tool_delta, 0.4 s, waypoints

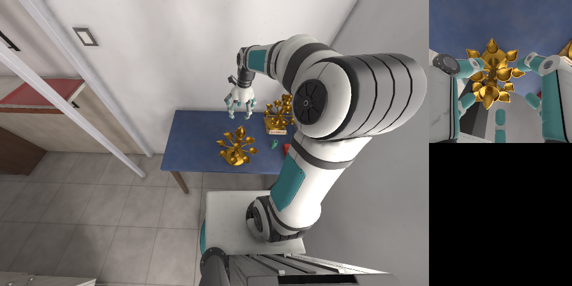R 124 512 531, 1 100 -1, 91 -1 -41, 85, tips 0 -50 146, 48 -16 146, 29 41 147, -29 41 146, -47 -15 146. Base. Camera 846, 0 84 55, 100 0 0

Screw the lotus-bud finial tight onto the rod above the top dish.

done
